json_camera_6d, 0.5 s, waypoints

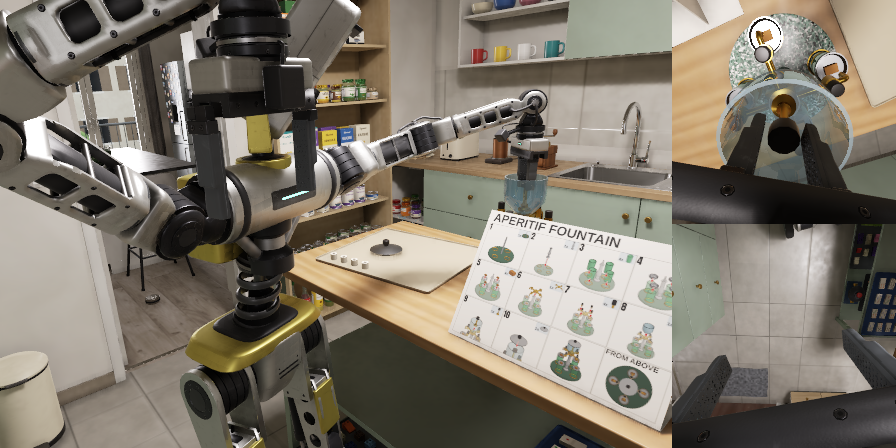R -68 -32 442, 5 96 29, 58 -26 77, 110. L 499 -105 1193, 4 96 29, -7 -28 96, 36. Base. Camera 555, -5 -96 -29
{"right": {"position": [-0.068, -0.032, 0.442], "rotation": [-0.812, -0.131, 0.569, 0.582, -0.261, 0.770], "gripper": 0.110}, "left": {"position": [0.499, -0.105, 1.193], "rotation": [-0.997, 0.061, -0.053, -0.068, -0.284, 0.956], "gripper": 0.036}, "base": [0.000, 0.000, 0.000]}

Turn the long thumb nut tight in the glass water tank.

{"right": {"position": [-0.068, -0.033, 0.442], "rotation": [-0.811, -0.131, 0.570, 0.583, -0.261, 0.770], "gripper": 0.110}, "left": {"position": [0.499, -0.104, 1.194], "rotation": [-0.899, 0.163, -0.407, -0.436, -0.239, 0.868], "gripper": 0.036}, "base": [0.000, 0.000, 0.000]}
